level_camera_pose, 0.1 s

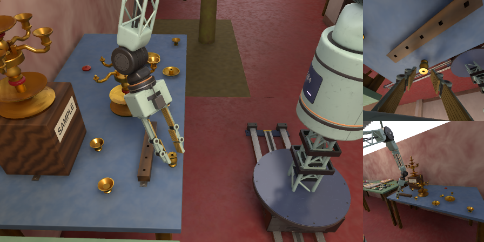R -35 718 642, 36 87 -34, 69 0 72, 53. Base. Camera 784, 0 67 74, 100 0 0
R491680410536587466569500572053 B500500500

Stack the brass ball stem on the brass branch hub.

R491679410536587465569500572013
